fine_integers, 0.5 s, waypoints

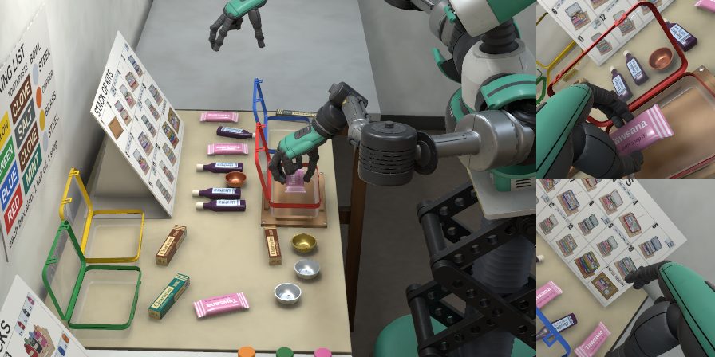R 599 -346 236, 8 2 -100, 94 33 9, 96, tips 15 -12 123, 23 106 124, 6 106 125, -10 40 66, -21 39 60. L 464 13 82, -1 1 -100, -100 1 1, 36, tips 15 -23 124, 23 -74 125, 7 -74 125, -10 -42 56, -22 -41 51. Base. Camera 530 1586 1075, 0 -84 -54, -100 0 1
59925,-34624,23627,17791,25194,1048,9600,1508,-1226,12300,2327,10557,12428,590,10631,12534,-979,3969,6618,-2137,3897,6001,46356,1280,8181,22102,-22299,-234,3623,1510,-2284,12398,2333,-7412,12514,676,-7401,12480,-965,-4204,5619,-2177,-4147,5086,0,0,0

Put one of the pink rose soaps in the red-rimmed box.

59926,-34610,23627,17792,25193,1045,9600,1492,-1200,12307,2311,10563,12425,594,10631,12533,-980,3972,6599,-2044,3825,6059,45823,1335,4837,22059,-22253,-137,2157,1658,-4229,11891,2233,-6368,12317,594,-6430,12203,-1007,-4147,5689,-2124,-4104,5112,0,0,0
